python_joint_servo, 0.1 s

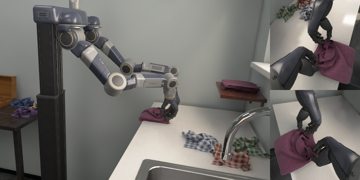R joints 10 51 -51 49 54 -73 1, 557 -35 960, -47 8 -88, 79 48 -37, 11, tips 16 37 122, 21 63 124, 4 63 125, -13 61 122, -28 63 109. L joints -1 55 -16 31 35 -83 -35, 574 78 960, -46 8 -88, -58 73 37, 11, tips 16 -37 123, 21 -62 124, 4 -64 125, -13 -61 122, -28 -62 109. Torso joints 756. Base. Camera 460 -1343 1442, -5 97 -25, 100 7 5
right.servo_j([0.166, 0.895, -0.884, 0.854, 0.936, -1.277, 0.020])
right.gripper.move(0.011)
right.move_thumb(0.016, 0.037, 0.122)
right.move_index(0.021, 0.063, 0.124)
right.move_middle(0.004, 0.063, 0.125)
right.move_ring(-0.013, 0.061, 0.122)
right.move_little(-0.028, 0.063, 0.109)
left.servo_j([-0.025, 0.962, -0.286, 0.542, 0.616, -1.448, -0.607])
left.gripper.move(0.011)
left.move_thumb(0.016, -0.037, 0.123)
left.move_index(0.021, -0.062, 0.124)
left.move_middle(0.004, -0.064, 0.125)
left.move_ring(-0.013, -0.061, 0.122)
left.move_little(-0.028, -0.062, 0.109)
torso.move(0.756)
base.move(0.000, 0.000, 0.000)

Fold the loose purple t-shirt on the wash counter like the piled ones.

right.servo_j([0.175, 0.886, -0.890, 0.875, 0.917, -1.258, 0.023])
right.gripper.move(0.015)
right.move_thumb(0.016, 0.033, 0.123)
right.move_index(0.021, 0.064, 0.125)
right.move_little(-0.028, 0.062, 0.109)
left.servo_j([-0.020, 0.947, -0.285, 0.571, 0.616, -1.432, -0.613])
left.gripper.move(0.014)
left.move_thumb(0.015, -0.035, 0.123)
left.move_index(0.021, -0.063, 0.125)
left.move_middle(0.004, -0.063, 0.125)
left.move_ring(-0.013, -0.059, 0.122)
left.move_little(-0.028, -0.061, 0.109)
